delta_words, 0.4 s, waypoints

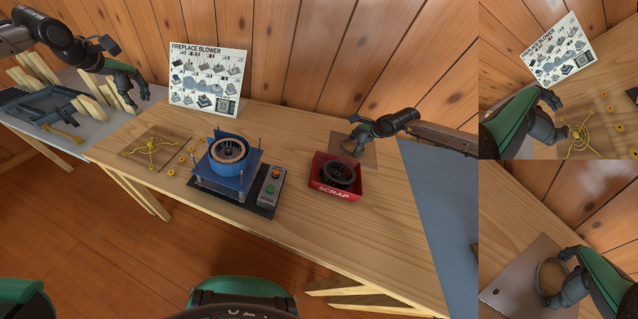R 469 464 476, 1 100 -1, 36 0 93, 83, tips 15 0 125, 24 98 125, 6 98 125, -10 40 63, -21 39 57. L -315 252 466, 0 100 1, -18 1 -98, 38, tips 15 -20 124, 24 -73 125, 6 -74 125, -10 -40 66, -21 -39 60. Base. Head 4 41. Camera 482, -1 75 66, 100 1 0

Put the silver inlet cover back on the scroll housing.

R up 17 away 1 tipaway 0 close 15t502530499i499483502m500484499r500500495l500501496 L right 0 open 1t500501500i500500500m500500500r500500500l500500500 B500500500
